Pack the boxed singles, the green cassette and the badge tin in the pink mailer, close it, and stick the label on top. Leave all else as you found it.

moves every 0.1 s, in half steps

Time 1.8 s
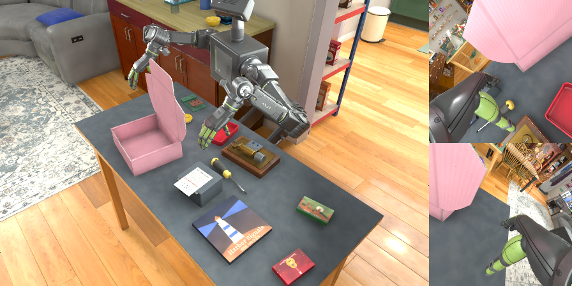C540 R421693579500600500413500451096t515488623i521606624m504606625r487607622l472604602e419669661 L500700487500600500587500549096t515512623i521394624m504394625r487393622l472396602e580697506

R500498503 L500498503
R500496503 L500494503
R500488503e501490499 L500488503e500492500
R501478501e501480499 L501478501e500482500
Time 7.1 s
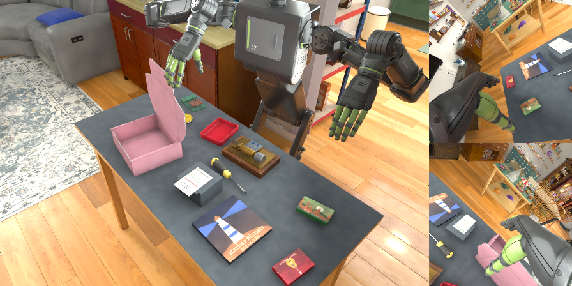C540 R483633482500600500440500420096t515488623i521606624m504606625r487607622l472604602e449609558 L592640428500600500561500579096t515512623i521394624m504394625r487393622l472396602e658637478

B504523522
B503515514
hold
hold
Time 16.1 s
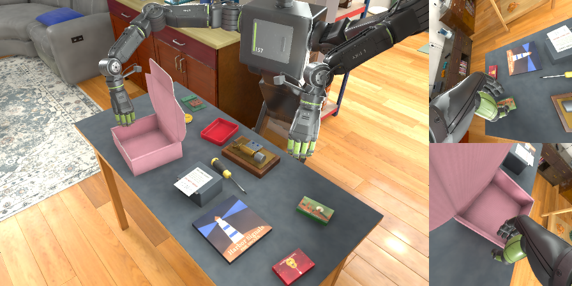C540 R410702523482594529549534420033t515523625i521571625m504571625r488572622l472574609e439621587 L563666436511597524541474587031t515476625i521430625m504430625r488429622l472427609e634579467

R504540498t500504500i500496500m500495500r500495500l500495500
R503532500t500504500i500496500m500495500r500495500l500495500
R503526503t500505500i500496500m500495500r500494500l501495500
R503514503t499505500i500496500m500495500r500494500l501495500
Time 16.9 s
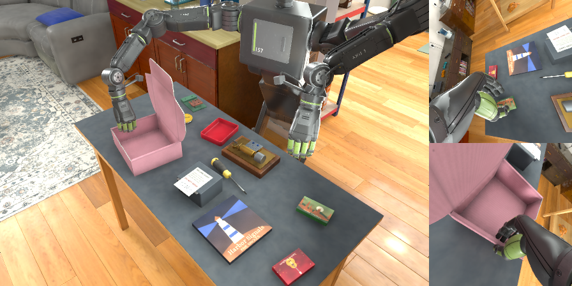C540 R411710523482594529550534420011t515534625i521561625m504559626r488557622l472561609e440626585 L563666436511597524541474587031t515476625i521430625m504430625r488429622l472427609e634579467

Rt500501500i500495500m500500499r500499500l500495500
Ri500495500m500501499r500500499l500495500
Rt500501499l500496500
Rt501510498i500498499m500497500r500498499
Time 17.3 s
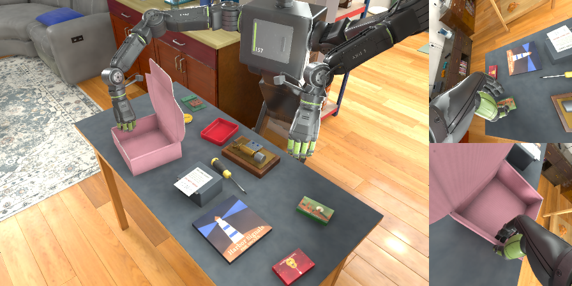C540 R411710523482594529550534420010t515532625i521557626m504559625r487556622l472554609e440626585 L563666436511597524541474587031t515476625i521430625m504430625r488429622l472427609e634579467

Rt501516496i500496498m500495499
Rt502519494i499494497m500495499
Ri499492497m500495498r500498499
Rt501516495r501497499
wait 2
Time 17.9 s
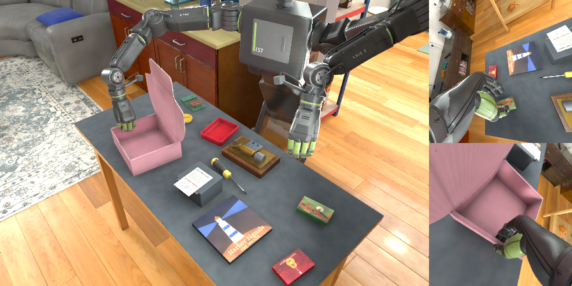C540 R411710523482594529550534420007t515536625i521557625m504557625r488556622l472553609e440626585 L563666436511597524541474587031t515476625i521430625m504430625r488429622l472427609e634579467

R507498504500506500500e500490500
R513498507500514500500
R520498511500522503500
R526498513500530503500
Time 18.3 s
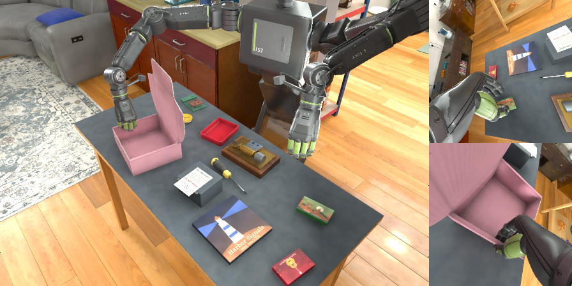C540 R413710524484594530542534416007t514535625i521557625m504557625r488556622l472553609e439623587 L563666436511597524541474587031t515476625i521430625m504430625r488429622l472427609e634579467

R530498514500536500500
R532500516500538500500e500496533
R532500513500538500500t503517494i500494498e500504535
R534498513501538499500e500506533
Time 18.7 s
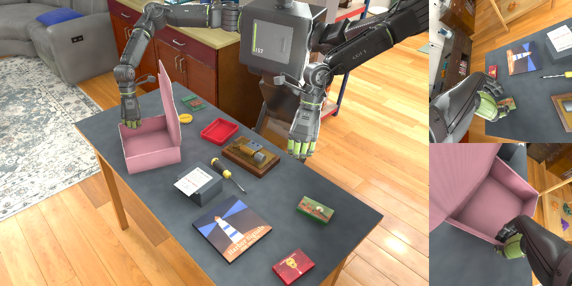C540 R418710527491594533522534408007t513534625i520555625m504557625r488557622l472554610e439622595 L563666436511596524541474587031t515476625i521430625m504430625r488429622l472427609e634579467

R534498510500538500500
R534498507500536500500
R536498506501538499500
R534498504501538499500e501502517
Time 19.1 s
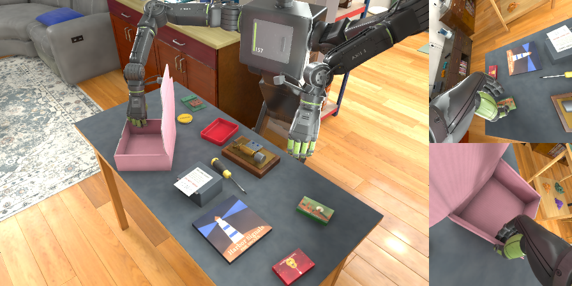C540 R427710529502594534493534406007t514535625i521556625m504557625r488556622l472554609e440621600 L563666436511597524541474587031t515476625i521430625m504430625r488429622l472427609e634579467

R535498503500538500500
R537498501500538500500
R538498500500538500500
R541498497501538499500
